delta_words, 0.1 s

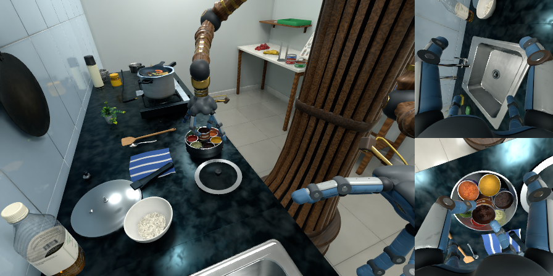R -37 517 783, 0 100 0, -63 0 -77, 53, tips 0 -37 178, 117 0 177, 0 36 178, -128 0 171. L 219 360 181, -77 63 -10, 10 26 96, 195, tips 0 110 179, 110 0 179, 0 -110 179, -110 0 179. Base. Camera 619, -2 59 81, 100 4 0

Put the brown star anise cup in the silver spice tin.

R down 20 tipaway 0 close 15t500509496i500500500m500488495r500500500 L right 0 B500500500
